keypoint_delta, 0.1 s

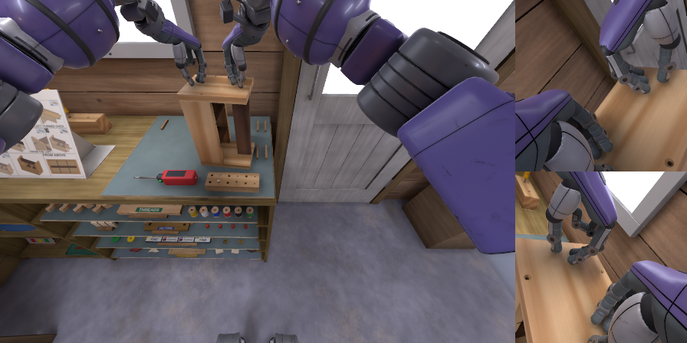R -56 195 508, -1 100 1, -57 -2 82, 12, tips 14 35 124, 21 62 126, 4 61 125, -13 62 122. L -179 196 523, 1 100 1, -58 1 -81, 12, tips 13 -34 124, 24 -62 125, 7 -62 125, -10 -40 66. Base. Head 1 49. Camera 501, 0 75 66, 100 0 0

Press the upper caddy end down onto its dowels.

R498512504506501493500501503t503493502i500498499m500500500r500501500 L500521505495500492501500501t505506502i500500500m499500500r499500500 B500500500
